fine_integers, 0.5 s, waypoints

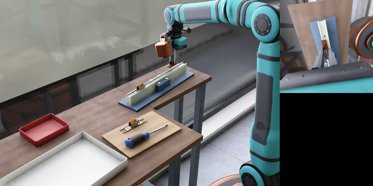R 667 -71 104, 0 0 -100, -97 -25 0, 15. Camera -470 968 817, 70 -51 -50, -60 -80 -1
66734,-7096,10389,-24770,19271,-34,1499

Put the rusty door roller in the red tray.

65783,13590,12761,-28003,14265,67,0
